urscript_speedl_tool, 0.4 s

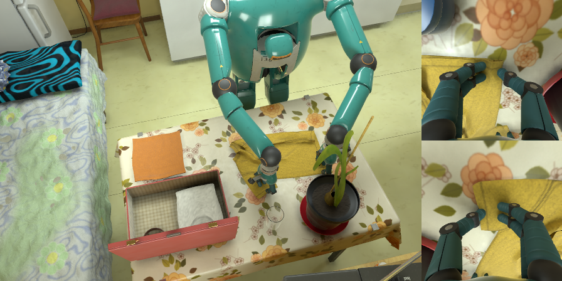R 153 1272 604, 0 100 0, -51 0 86, 20, tips 0 -19 145, 12 18 146, -12 18 146. L 396 1273 685, 0 100 -1, 10 -1 -99, 19, tips 0 18 145, 12 -18 146, -12 -18 146. Base. Camera 1290, -4 84 55, 100 5 0

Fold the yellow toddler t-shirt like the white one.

speedl(in_tool([-0.001, 0.010, 0.000, 0.00, 0.00, 0.00]), a=5) # right
rq_move(237) # right
set_thumb([0.000, 0.013, -0.001]) # right
set_index([0.000, -0.012, 0.000]) # right
set_middle([0.000, -0.012, -0.001]) # right
speedl(in_tool([0.000, -0.011, 0.001, 0.00, 0.00, 0.00]), a=5) # left
rq_move(241) # left
set_thumb([0.000, -0.017, 0.000]) # left
set_index([0.000, 0.008, 0.002]) # left
set_middle([0.000, 0.012, 0.001]) # left
set_base([0.000, 0.000, 0.000])
